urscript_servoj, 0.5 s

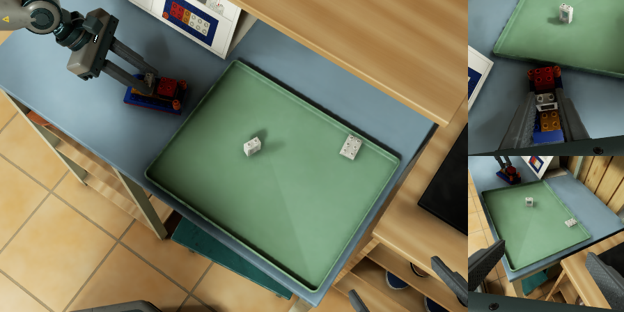R joints 27 66 5 119 -76 83 -20, 529 -355 244, 41 64 -65, 84 -54 0, 128. L joints 100 61 -115 104 -62 38 -42, 631 250 70, 24 -60 -76, -93 -38 0, 31. Torso joints 667. Camera 293 -239 1140, 27 22 -94, 59 -81 -2
servoj([0.4728, 1.1503, 0.0790, 2.0703, -1.3228, 1.4415, -0.3461]) # right
rq_move(0) # right
servoj([1.7418, 1.0580, -2.0129, 1.8145, -1.0808, 0.6630, -0.7339]) # left
rq_move(194) # left
set_torso([0.667])

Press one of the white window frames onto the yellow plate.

servoj([0.4753, 1.1495, 0.0761, 2.0689, -1.3236, 1.4419, -0.3463]) # right
servoj([1.7239, 1.0534, -2.0132, 1.8080, -1.0834, 0.6507, -0.7423]) # left
rq_move(254) # left
